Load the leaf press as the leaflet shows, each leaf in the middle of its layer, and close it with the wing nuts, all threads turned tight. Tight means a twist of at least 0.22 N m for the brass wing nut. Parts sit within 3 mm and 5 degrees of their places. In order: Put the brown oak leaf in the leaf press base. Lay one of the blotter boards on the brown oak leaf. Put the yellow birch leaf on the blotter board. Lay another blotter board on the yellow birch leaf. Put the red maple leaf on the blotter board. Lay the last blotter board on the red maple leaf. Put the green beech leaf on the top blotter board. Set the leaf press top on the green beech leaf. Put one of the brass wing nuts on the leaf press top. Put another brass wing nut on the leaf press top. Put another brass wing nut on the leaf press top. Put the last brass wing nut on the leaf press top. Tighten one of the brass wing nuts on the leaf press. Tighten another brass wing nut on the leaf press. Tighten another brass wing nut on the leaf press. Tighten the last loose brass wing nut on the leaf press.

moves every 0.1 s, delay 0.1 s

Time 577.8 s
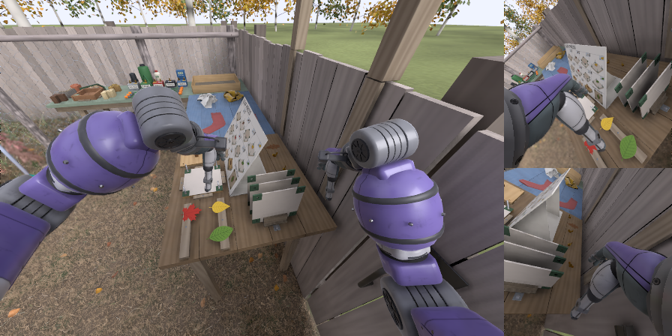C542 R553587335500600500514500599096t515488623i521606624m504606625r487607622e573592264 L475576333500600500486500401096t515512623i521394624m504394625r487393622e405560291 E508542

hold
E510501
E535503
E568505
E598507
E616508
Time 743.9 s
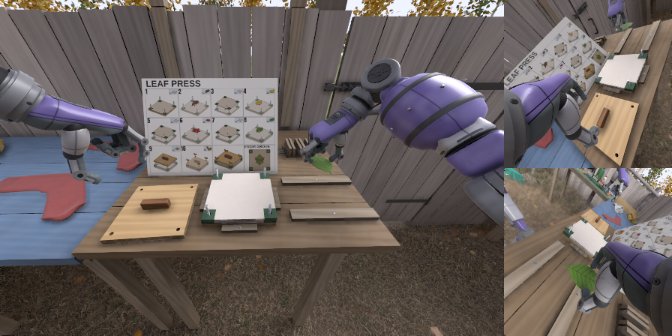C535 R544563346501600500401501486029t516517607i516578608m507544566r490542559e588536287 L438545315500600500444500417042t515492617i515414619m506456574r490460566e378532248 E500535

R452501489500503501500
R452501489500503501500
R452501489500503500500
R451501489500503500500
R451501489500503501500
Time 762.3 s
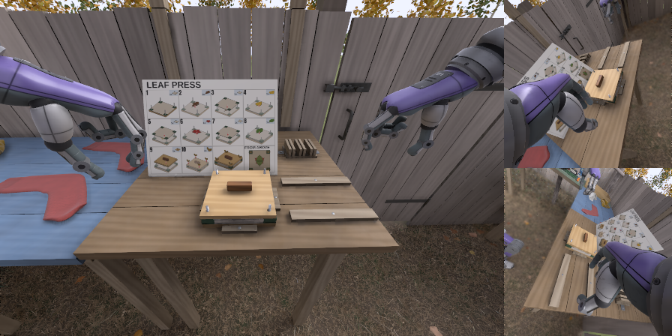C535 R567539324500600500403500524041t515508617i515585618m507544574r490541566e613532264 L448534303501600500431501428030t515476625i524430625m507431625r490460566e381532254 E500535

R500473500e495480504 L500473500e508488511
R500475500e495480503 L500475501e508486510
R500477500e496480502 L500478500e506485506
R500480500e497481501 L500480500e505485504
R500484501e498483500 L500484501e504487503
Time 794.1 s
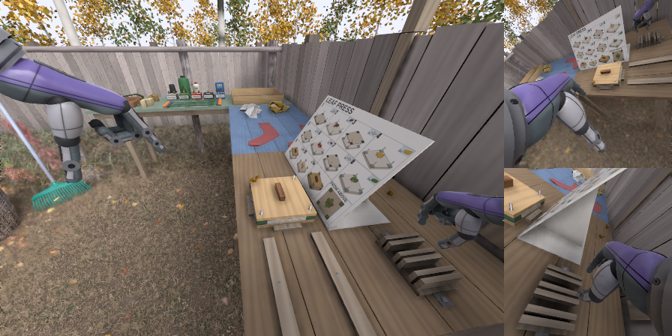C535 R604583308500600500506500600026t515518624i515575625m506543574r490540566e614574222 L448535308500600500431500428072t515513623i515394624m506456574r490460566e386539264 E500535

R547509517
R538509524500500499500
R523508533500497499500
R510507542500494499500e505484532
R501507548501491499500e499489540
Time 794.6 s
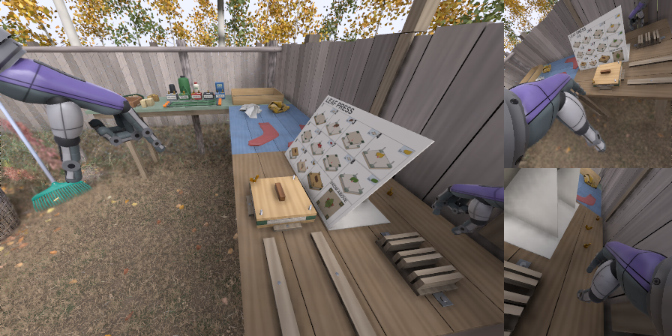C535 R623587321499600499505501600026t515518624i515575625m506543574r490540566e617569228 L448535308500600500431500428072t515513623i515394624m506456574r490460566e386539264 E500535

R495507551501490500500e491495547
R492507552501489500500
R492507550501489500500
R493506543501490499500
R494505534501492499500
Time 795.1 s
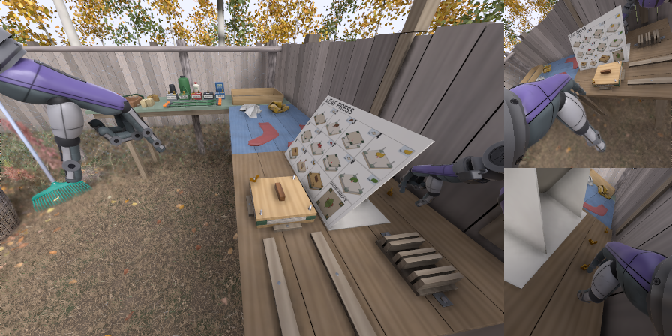C535 R622591346499600499487501599026t515518624i515575625m506543574r490540566e612565253 L448535308500600500431500428072t515513623i515394624m506456574r490460566e386539264 E500535

R495503523501494499500
R497501510
hold
hold
hold
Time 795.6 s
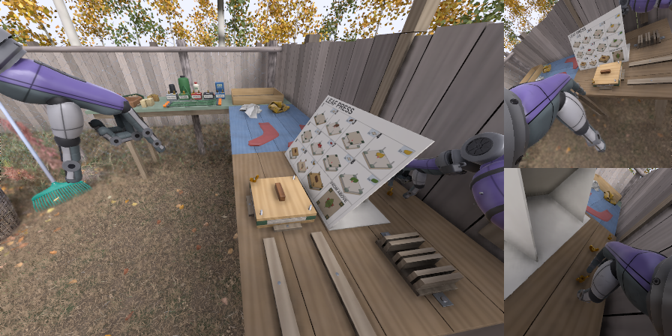C535 R620592354500600500480500598026t515518624i515575625m506543574r490540566e607563263 L448535308500600500431500428072t515513623i515394624m506456574r490460566e386539264 E500535

hold
R498506507
R497512512
R497515510
R499514504
R500509500
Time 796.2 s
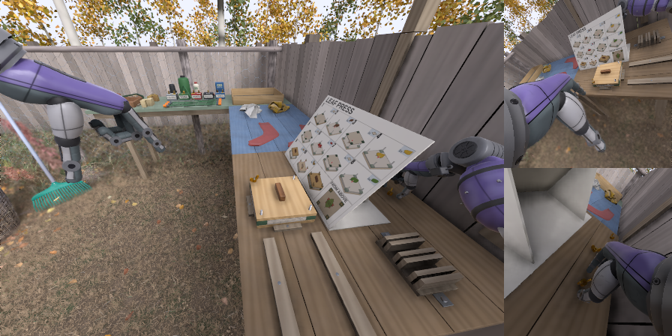C535 R619597357500600500480500598026t515518624i515575625m506543574r490540566e604563266 L448535308500600500431500428072t515513623i515394624m506456574r490460566e386539264 E500535

hold
R500501500
hold
Rt500503500i500498500
Rt500505500i500495500
hold
Rt500504500i500495500
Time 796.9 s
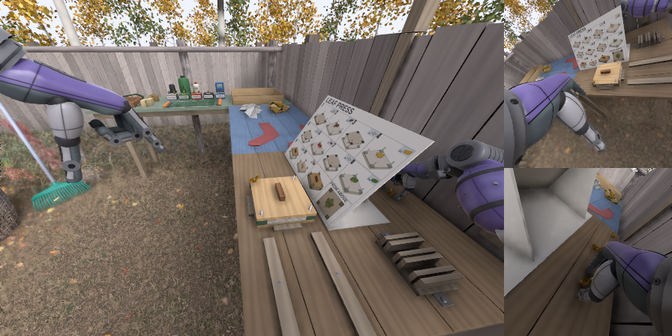C535 R620599358500600500480500598024t515520624i515574625m506543574r490540566e604564266 L448535308500600500431500428072t515513623i515394624m506456574r490460566e386539264 E500535

Rt500504500i500495500
Rt500504500i500495500
Rt499504500i500494500
Rt499504500i500494500
Rt500504500i501493500
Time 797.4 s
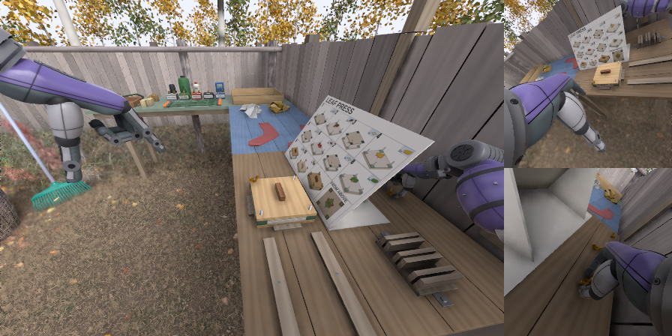C535 R620598358500600500480500598016t515526624i515570626m506543574r490540566e604564266 L448535308500600500431500428072t515513623i515394624m506456574r490460566e386539264 E500535

Rt500504500i501493500
Rt500504500i501492499
Rt500504500i501492499
Rt500504500i501493500
Rt500501500i500499500
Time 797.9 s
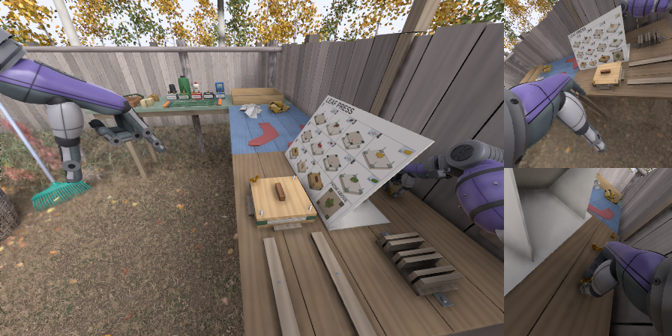C535 R620598358500600500480500598005t515532625i516560626m506543574r490540566e604564266 L448535308500600500431500428072t515513623i515394624m506456574r490460566e386539264 E500535

Rt501505498i501495498m500500499r500500499
Rt501509497i501491496m500500497r500500497
hold
Ri501491497m500500497r500500497
Rt500508498m500500497r500500497
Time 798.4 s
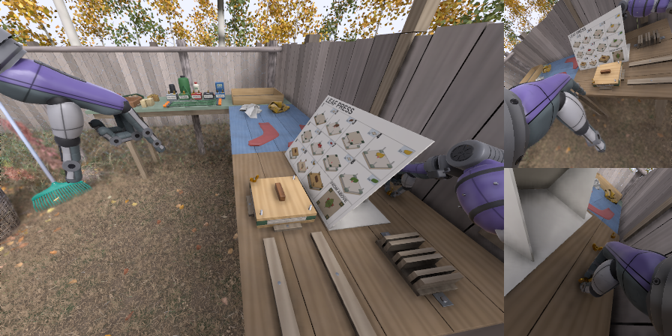C535 R620599358500600500480500598002t515534624i516558625m506544572r490540563e604564266 L448535308500600500431500428072t515513623i515394624m506456574r490460566e386539264 E500535

Rm500500497
Rm500500497r500501497
R500500500
R500492498m500500497r500501497
R501483495500501500500
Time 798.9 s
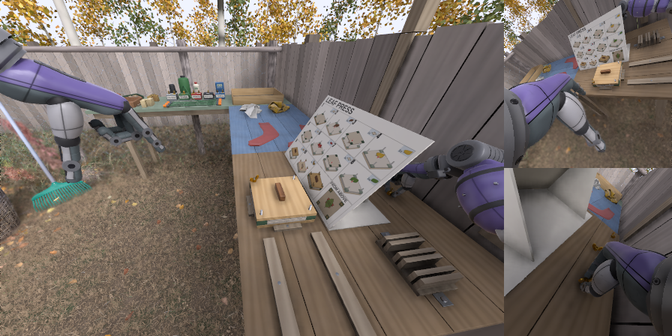C535 R620599358500600500480500598003t515534624i516558625m507544568r490541559e604564266 L448535308500600500431500428072t515513623i515394624m506456574r490460566e386539264 E500535

R503479485500504500500m500500497r500501498
R504480472500507500500
R506486460500509501500
R507491452500510501500m500501498r500501499
R508494448499510501500
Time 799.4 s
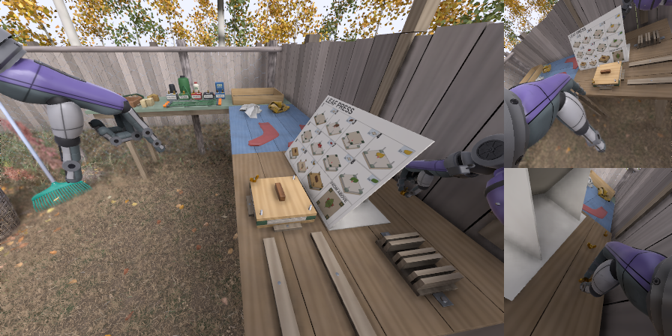C535 R621590346500600500490500599003t515534624i516558625m507544564r490542556e611565254 L448535308500600500431500428072t515513623i515394624m506456574r490460566e386539264 E500535

R507495447499510500500
R503495449500509500500e510502450
R497495454500507501500e500512460
R488495461499505501500
R477494469499503500500
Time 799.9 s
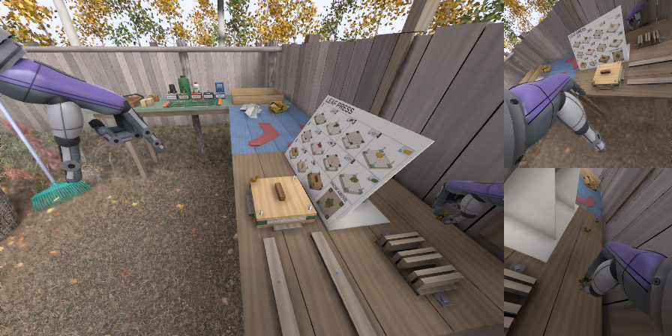C535 R623587320500600501506499600003t515534624i516558625m507545563r490543556e618567227 L448535308501600500431500428072t515513623i515394624m506456574r490460566e386539264 E500535

R464493477499500500500
R454492483499498501500
R450491487499497501500
R448491488499496501500
R448492490499495500500
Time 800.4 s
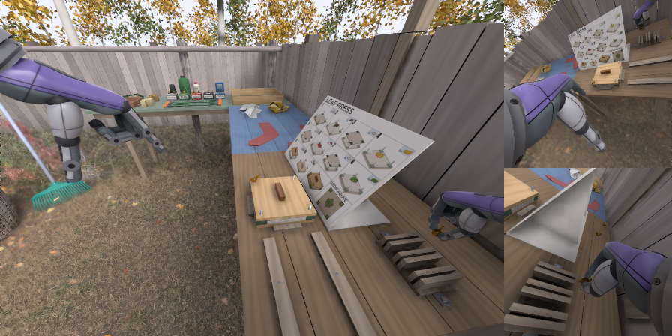C535 R603583308500600500506500600003t515534624i516558625m507545562r490543556e616572220 L448535308500600500431500428072t515513623i515394624m506456574r490460566e386539264 E500535

R449492493500495500500
R449492500500492501500
R449493506500490501500e507481529
R451494513500488501500e503483537
R452494518500487501500e494494545
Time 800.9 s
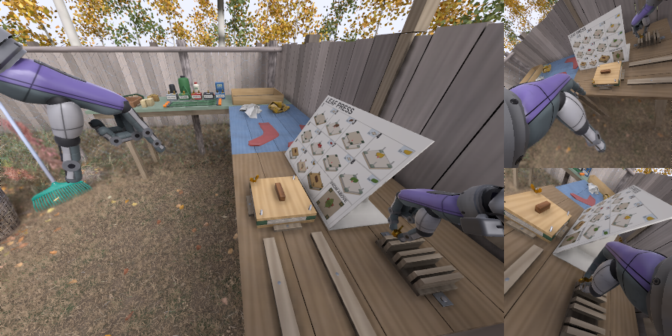C535 R576579306501600500494500600003t515534624i516558625m507545562r490543556e619565229 L448535308500600500431500428072t515513623i515394624m506456574r490460566e386539264 E500535

R453495522500487501500e483508551
R453495524500487501500e474516553
R459495529500488501500
R466496535500490501500
R475499541501494501500
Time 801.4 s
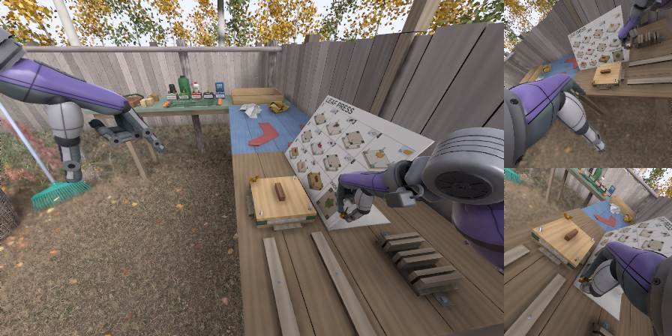C535 R552576317500600499471501596003t515534624i516558625m507545562r490543556e609568256 L448535308500600500431500428072t515513623i515394624m506456574r490460566e386539264 E500535

R482501546501497500500
R486502551501498500500
R488502552
R489502553
R490502551501499500500
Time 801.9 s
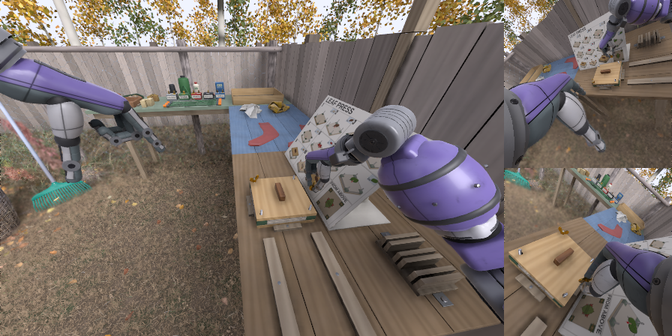C535 R541576342500600499465501594003t515534624i516558625m507545562r490543556e593568274 L448535308500600500431500428072t515513623i515394624m506456574r490460566e386539264 E500535

R491502546
R492504540
R495510528
R498515515501500501500
R501513506
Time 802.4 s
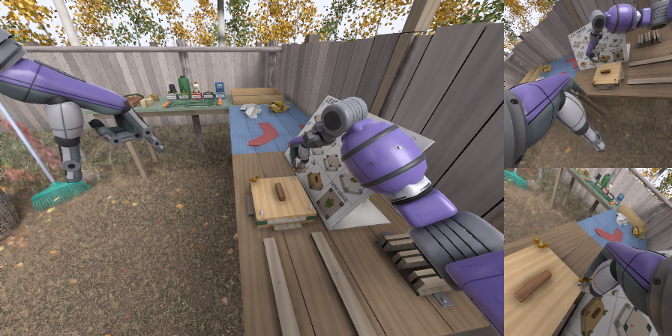C535 R536578364500600499463501593003t515534624i516558625m507545562r490543556e580563286 L448535308500600500431500428072t515513623i515394624m506456574r490460566e386539264 E500535

hold
hold
hold
hold
R501503501
R501507501
